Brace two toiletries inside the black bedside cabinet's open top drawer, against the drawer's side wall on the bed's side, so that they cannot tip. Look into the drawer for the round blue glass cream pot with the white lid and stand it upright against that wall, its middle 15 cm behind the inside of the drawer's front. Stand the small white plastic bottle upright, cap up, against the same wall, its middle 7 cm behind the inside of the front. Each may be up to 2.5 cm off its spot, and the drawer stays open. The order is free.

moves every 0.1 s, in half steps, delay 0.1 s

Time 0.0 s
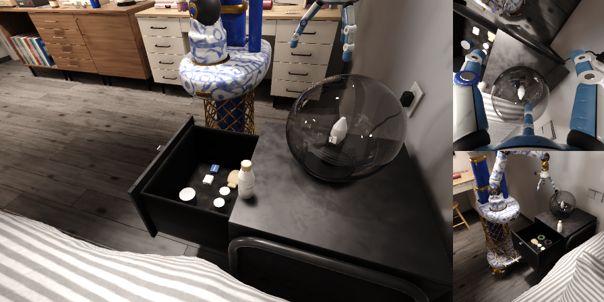C541 R561546399500600499595500468142t500418647i571541647m429541647e503458451

hold
R492502500499506501500t500506500i495497500m505497500
R476506500497518500500t500512500i490494500m510494500
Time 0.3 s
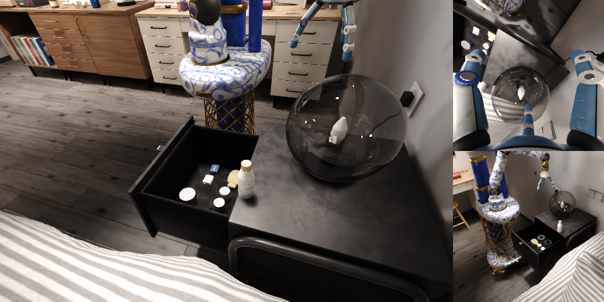C541 R561546399500600499595500468142t500418647i571541647m429541647e503458451

R462508499496528501500t500511500i490494500m510494500
R452510497494534503500t500509499i491495499m509495499
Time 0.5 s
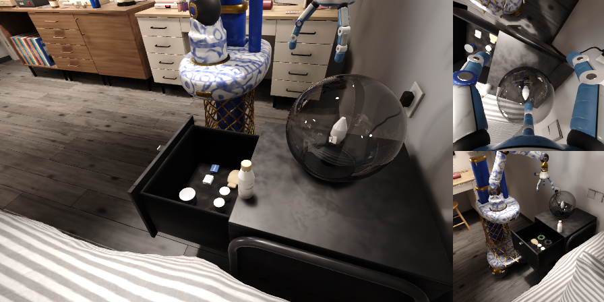C541 R558547399500600498592499460130t500427647i563536647m437536647e502457453

R452512497494536503500t500506500i491495500m509495500
R449512497494538503500t500505500i490495500m510495500
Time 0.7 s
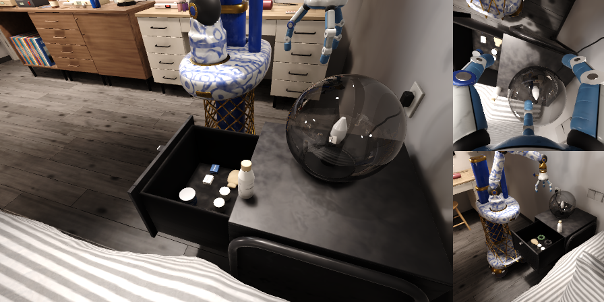C541 R552548398499600496585499448119t500432647i558533647m442533647e500456454

R448512499494538503500t500506500i490494500m510494500
R451512499494536503500t500507500i490494500m510494500
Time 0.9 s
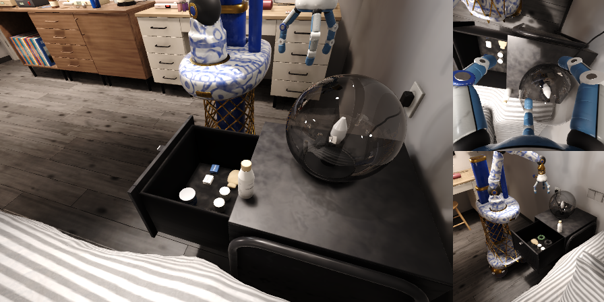C541 R547549398498600494577498436108t500435647i552530647m448530647e498455456

R451512499494536503500t500508500i491495500m509495500
R449512497494538503500t500508500i496498500m504498500
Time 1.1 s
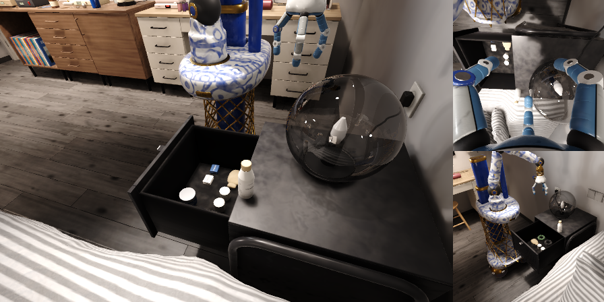C541 R541551398496600492568497426095t500440647i546527647m454527647e495454458

R449512497494538503500t500508500i497498500m503498500
R449512497496536504500t500508500i498499500m502499500
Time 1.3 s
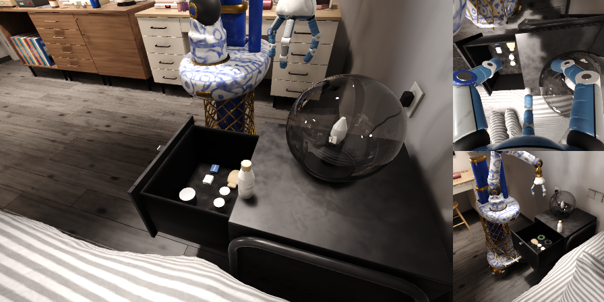C541 R536552398494599491556495417088t500445647i543525647m457525647e493453460

R449514497496536504500t500501500i493496499m507496499
R452514497494538503500t500511499i481489496m519489496
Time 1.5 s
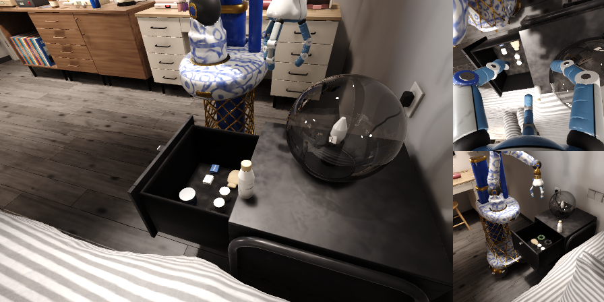C541 R530554397492599490544495411083t500450647i542525647m458525647e492453461

R451512499494538503500t500502500i498499500m502499500
R449512497494538503500i506503501m494503501
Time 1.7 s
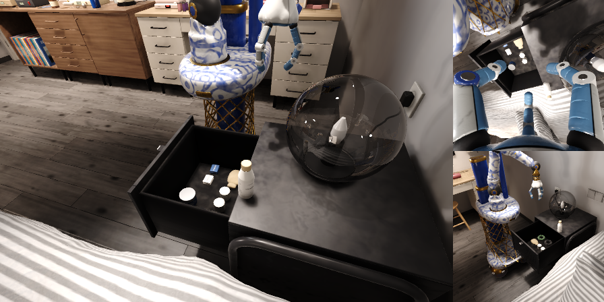C541 R524555397490599489531493405065t500454646i532519645m468519645e491453461

R449512497494536503500
R449512497494538503500
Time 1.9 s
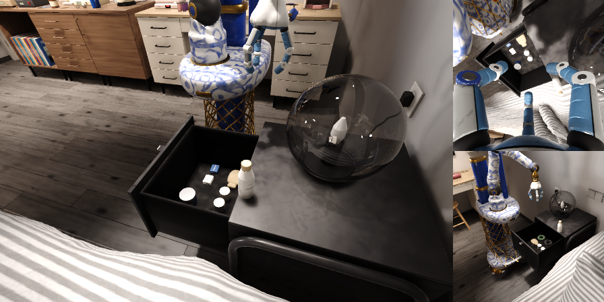C541 R519557396488599489517491402074t500453647i538522647m462522647e489452462

R452514497494538503500i502501500m498501500
R451516496494538503500
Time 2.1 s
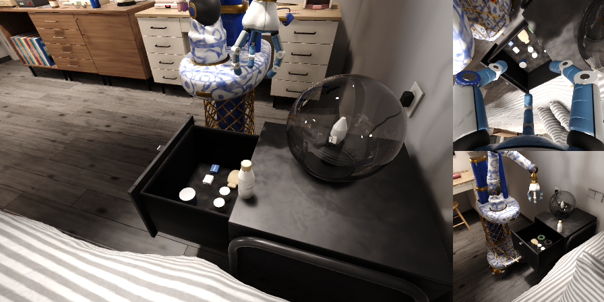C541 R513558396485598488503489401080t500452647i541524647m459524647e488452463

R451516496494536503500
R452518495494536503500
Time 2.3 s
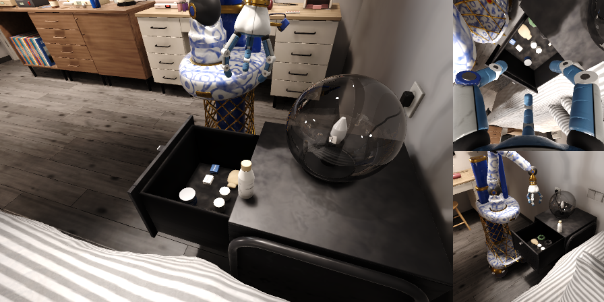C541 R508560396483598489489487401080t500452647i541524647m458524647e488452463

R455522495494536503500
R456524493494538503500
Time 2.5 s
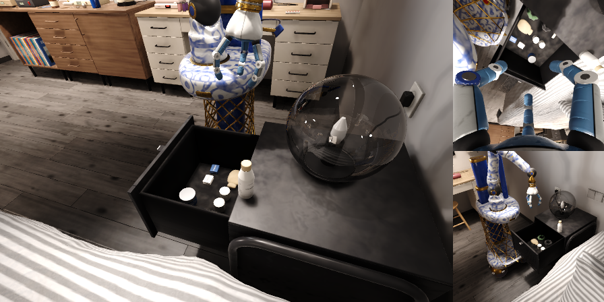C541 R503562395481598489476485404080t500452647i541524647m458524647e487452462

R455526492494538503500
R458528492494538503500
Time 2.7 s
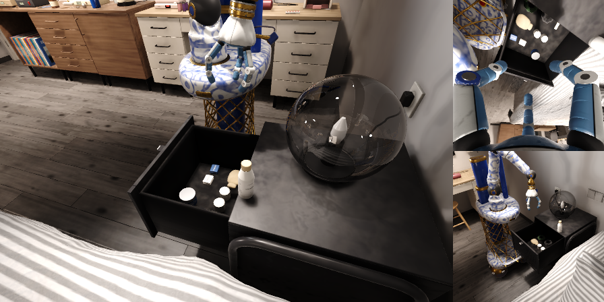C541 R498565394479597490462483409080t500452647i541524647m458524647e488453460

R458530492494536503500
R459532491494536503500
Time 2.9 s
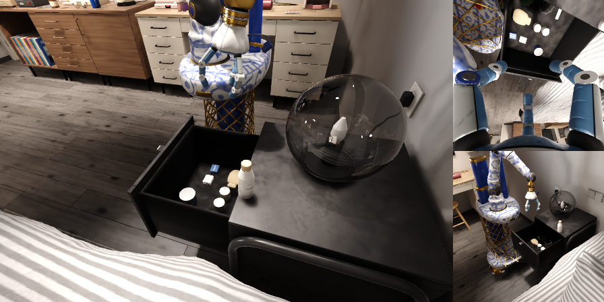C541 R493568393477597491450481416080t500452647i541524647m458524647e489453458

R460538488494534503500
R456548483494532503500
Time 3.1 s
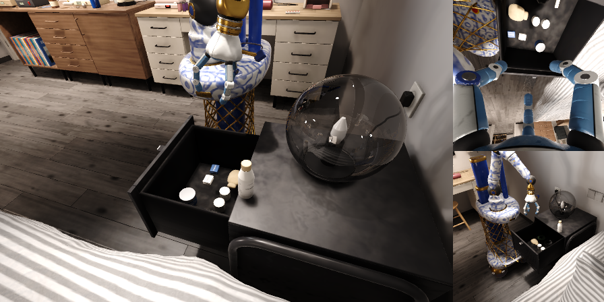C541 R488572392475597493439478424080t500452647i541524647m458524647e490454455

R453560480494534503500e532526442
R456568478493536501500e536534433
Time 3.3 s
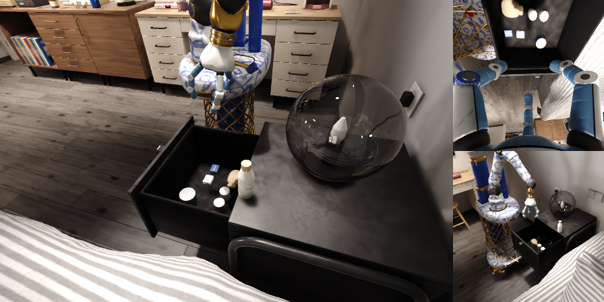C541 R483578390473596494430477432080t500452647i542524647m458524647e492456450

R460574477493536501500
R463578474494536503500
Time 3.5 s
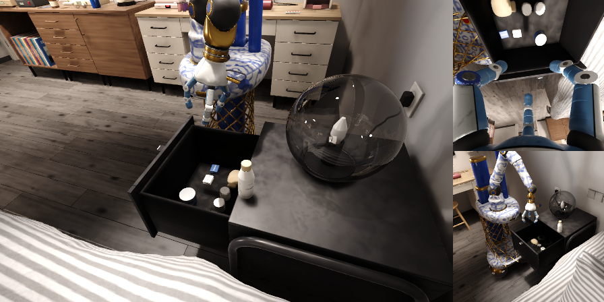C541 R479586388472596496422475443080t500452647i542524647m458524647e496460442

R469580471494538503500
R476580473493538501500
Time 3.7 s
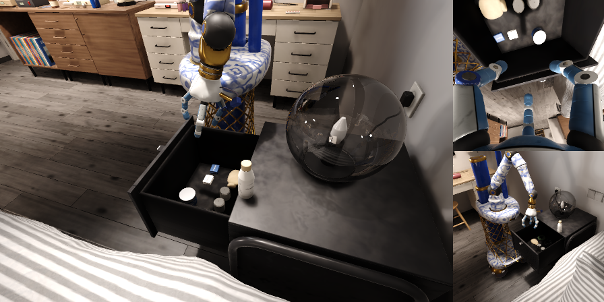C541 R475594385471596499415473455080t500452647i542524647m458524647e500465433

R479584473493536501500
R479582473493536501500
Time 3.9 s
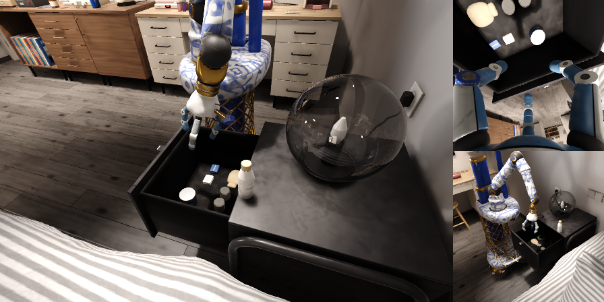C541 R472603382470595501409472469080t500452647i542524647m458524647e502472424

R477584472493538501500
R479582471493536501500
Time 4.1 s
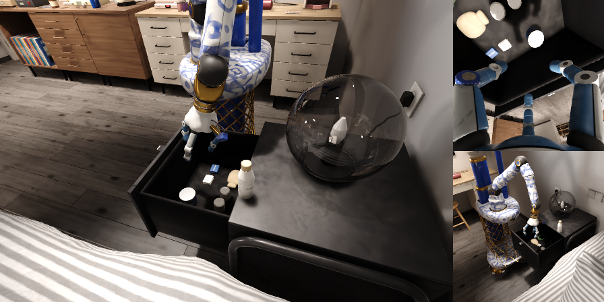C541 R469613379470595503406471483080t500452647i542524647m458524647e504480417

R480580472493536501500
R479582473493536501500
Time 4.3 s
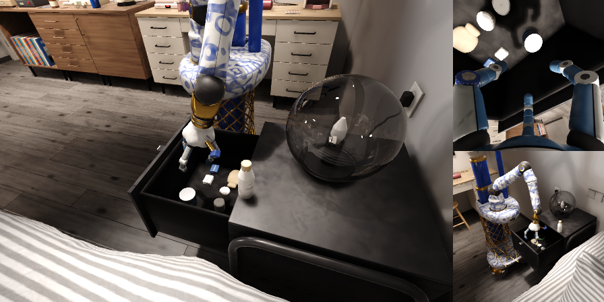C541 R467622376470595505405470496080t500452647i542524647m458524647e504489410

R479582473493536501500
R480576475493534501500
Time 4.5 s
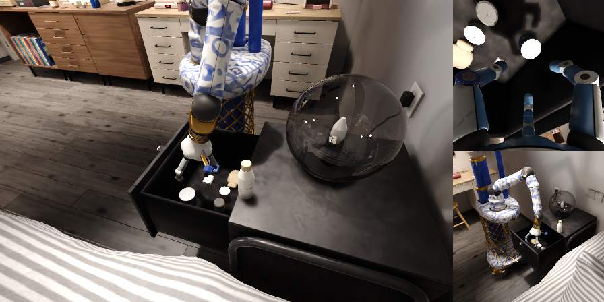C541 R464631373470595508406469511080t500452647i542524647m458524647e504498404

R484560479494528503500
R488544484496520501500
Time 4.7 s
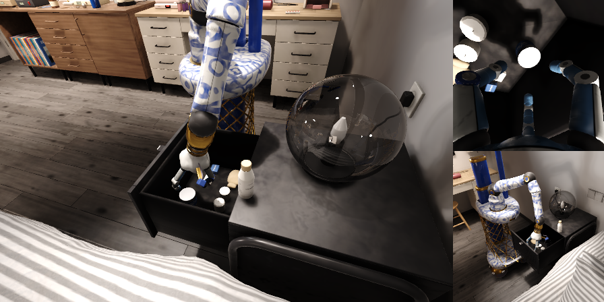C541 R462639371470595510408469523080t500452647i542524647m458524647e502507400

R493524490497510500500
R499510496
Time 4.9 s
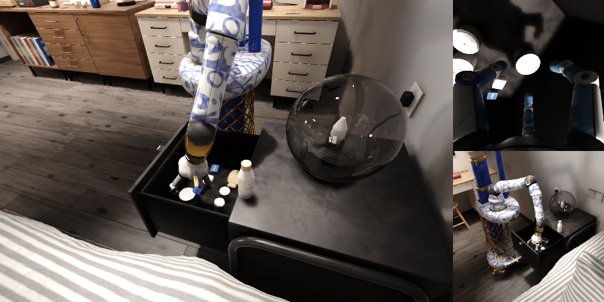C541 R461643369470595510410468529080t500452647i542524647m458524647e502512398

hold
hold
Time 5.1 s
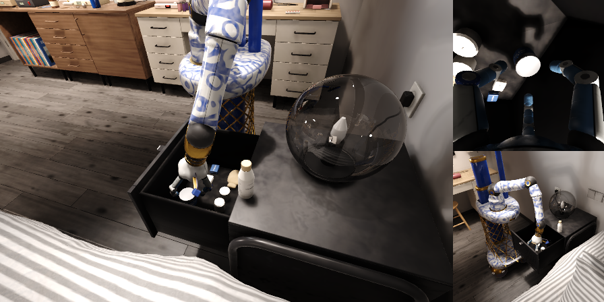C541 R461644369470595510410469530080t500452647i542524647m458524647e501514397

R500500500
R496508501
R491520502499500499500
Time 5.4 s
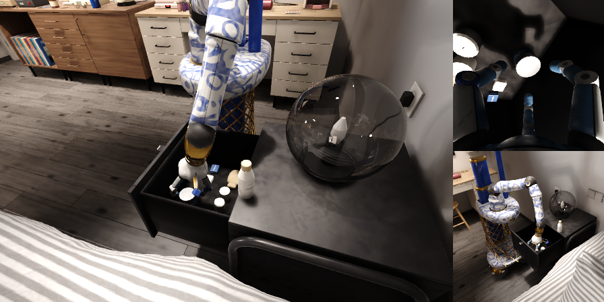C541 R461644369470595510410469530080t500452647i542524647m458524647e501514397

R490530501
R489538499
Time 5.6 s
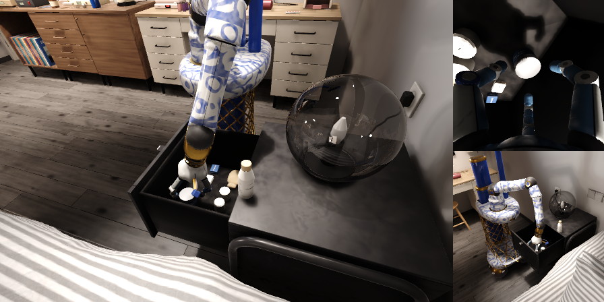C541 R460646369471595510410469530080t500452647i542524647m458524647e500515397

R490540501
R493538501
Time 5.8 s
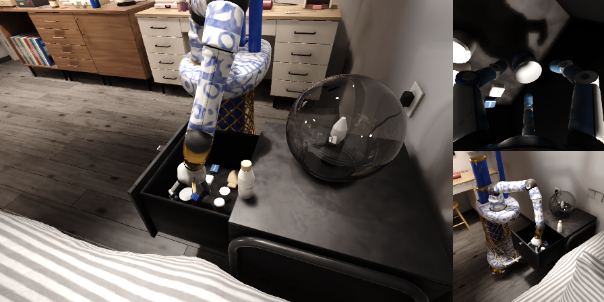C541 R459650369471595510410469530080t500452647i542524647m458524647e499519395

R496530501
R497522500
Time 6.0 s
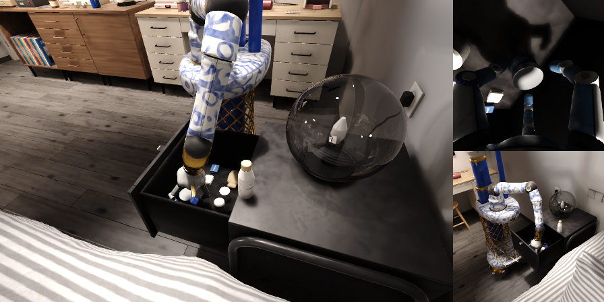C541 R458654369471595510410469530080t500452647i542524647m458524647e498523395

R500512500
hold
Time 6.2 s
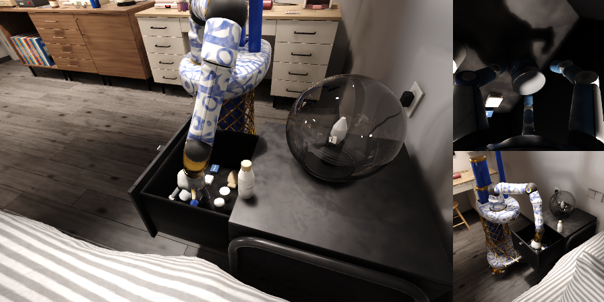C541 R458657369471595510410469530080t500452647i542524647m458524647e498525394

hold
hold
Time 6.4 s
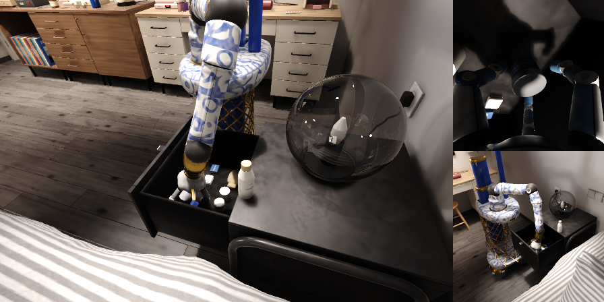C541 R458657369471595510410469530080t500452647i542524647m458524647e498526394

Rt500505500i496498500m504498500
hold
Rt500505500i496498500m504498500
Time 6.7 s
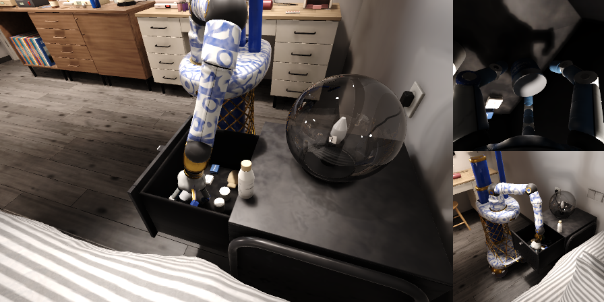C541 R458657369471595510410469530076t500454647i540523647m460523647e498526394

Rt500505500i496497500m504497500
Rt500505500i496497500m504497500
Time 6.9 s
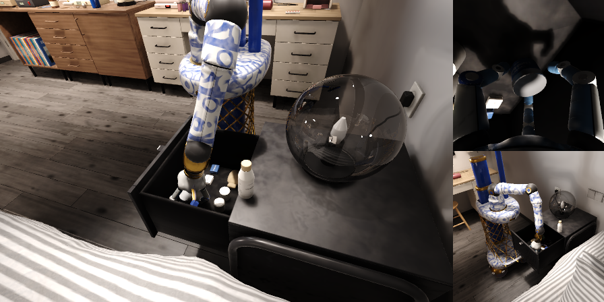C541 R458657369471595510410469530071t500457647i538522647m462522647e498526394

Rt500505500i495497500m505497500
Rt500505500i495498500m505498500
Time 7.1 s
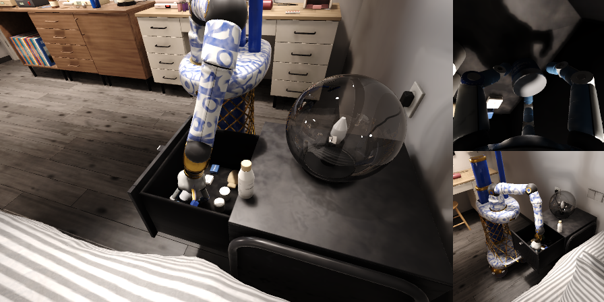C541 R458657369471595510410469530065t500460647i536520647m464520647e498526394

Rt500506500i495498500m505498500
Rt500506500i495497500m501500500
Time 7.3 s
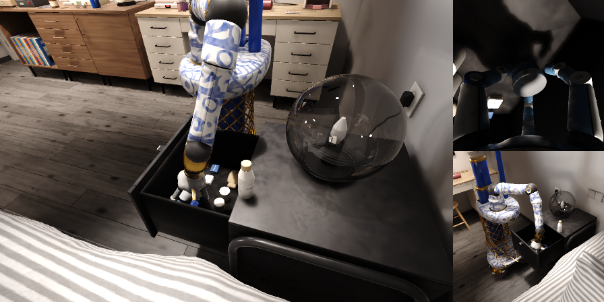C541 R458657369471595510410469530059t500463647i533519647m467519647e498526394

Rt500501500i495497500
Rt500502499i499499499m501499499
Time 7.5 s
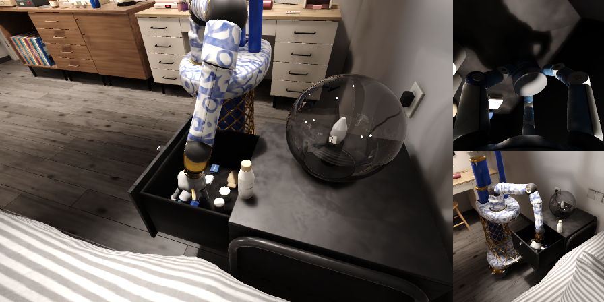C541 R458657369471595509410470530056t500465647i530518647m467520647e498526394

Rt500507498i493496498m509494498
Rt500512496i487493495m515491495
Rt500516495i483490493m519489493
R501496499500492500500i483490494m518489494
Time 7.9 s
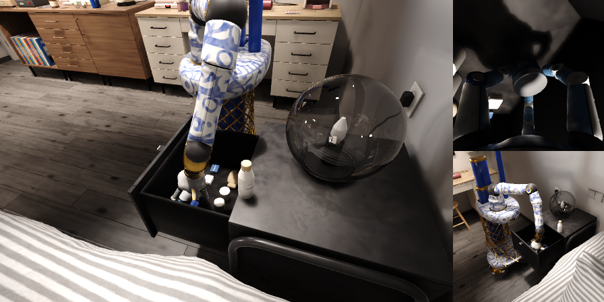C541 R458658369471595510410470530054t500466647i529517646m469519647e498526394

R505490493500478500500t500514496
R508484491500468500500
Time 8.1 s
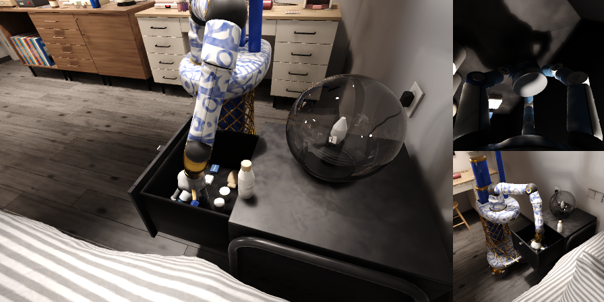C541 R458657369471595509409470528052t500467646i529517646m469518646e498525394

R509484489499462501500m517490494
R509486486499462501500
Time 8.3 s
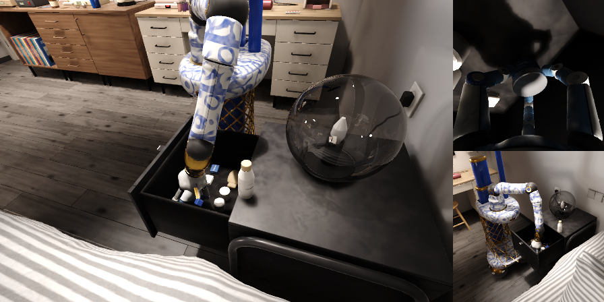C541 R459656367470595505406470517052t500466646i529516646m469518646e499523395

R511488485500464500500
R512490484500464500500
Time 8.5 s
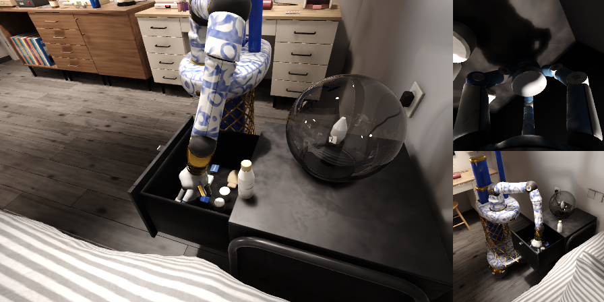C541 R460654366469595500405469503051t500467646i529516646m470518646e500522395

R511492485500464500500
R511494482499462499500
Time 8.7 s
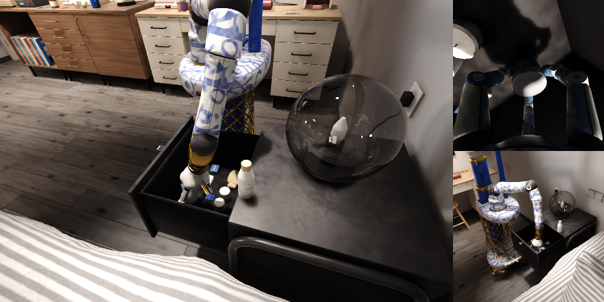C541 R461653364469595496405469490051t500467646i529516646m470518646e501520395

R511496482499464499500
R512498484500464500500
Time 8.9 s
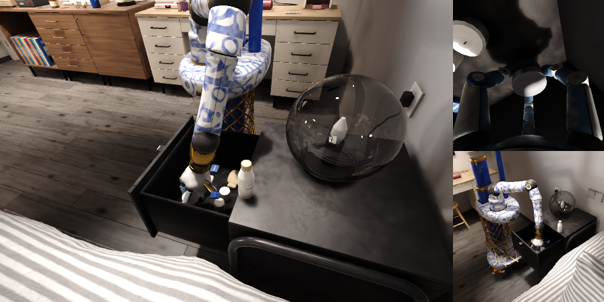C541 R463653362470595492408469476051t500467646i529516646m470518646e500519396

R512498484500464500500
R512498484500464500500
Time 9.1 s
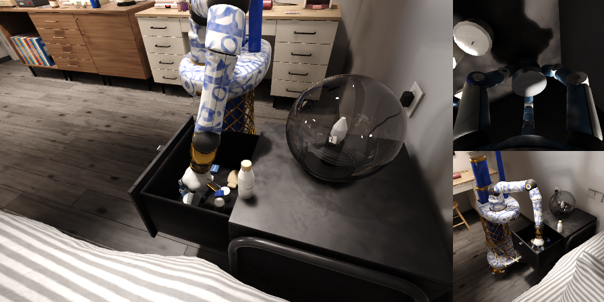C541 R464653360472595488412469464051t500467646i529516646m470518646e500519396

R511498482500464500500
R511498482499462499500i484493494m516489494
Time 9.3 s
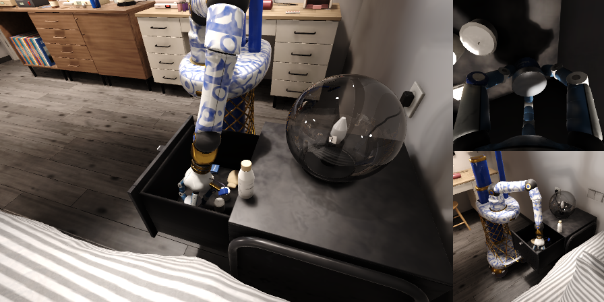C541 R465653358473595484418469452051t500467646i529516646m470518646e499518396

R511498482499462499500
R511498482500464500500
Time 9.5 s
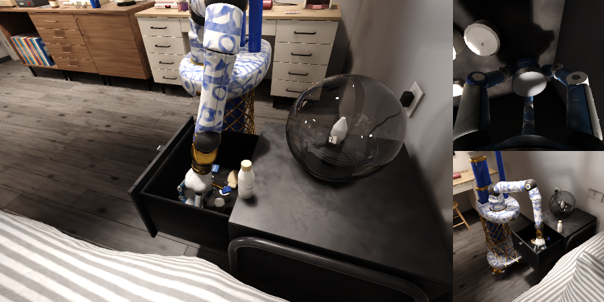C541 R467653356476595481425469441051t500467646i529516646m470518646e498518395

R511500482500464500500
R511500482499464499500
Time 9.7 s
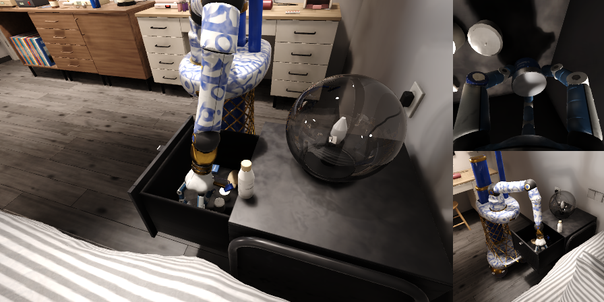C541 R468652354479595478434469431051t500467646i528516646m469517646e497517395

R511500482499464499500
R512500484500464500500
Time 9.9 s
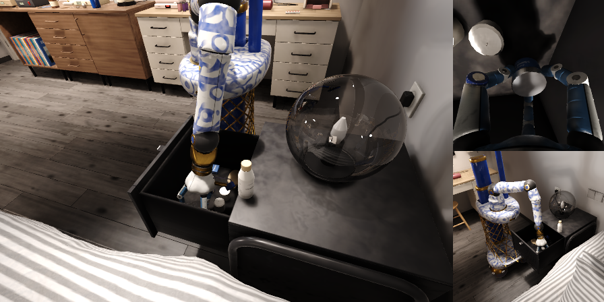C541 R469653352482595475444469423051t500467646i528516646m469517646e494517395

R512502484500462500500
R514504480499470499500
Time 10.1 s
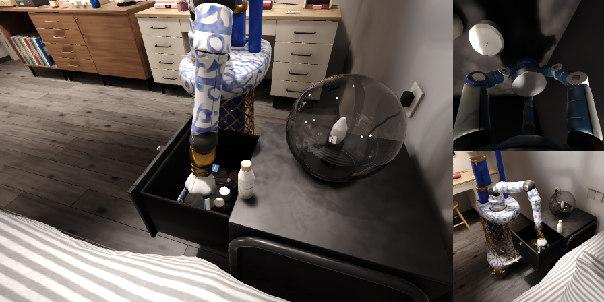C541 R471653350485595473456469416051t500467646i528516646m469517646e492517394

R516508475499482499500
R517510474500490500500
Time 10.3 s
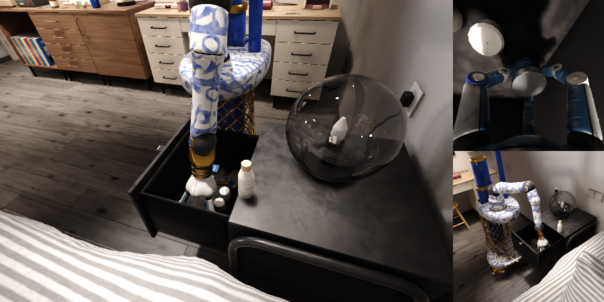C541 R472653348489595471466469411051t500467646i528516646m469517646e490518394

R516514475
R511512482
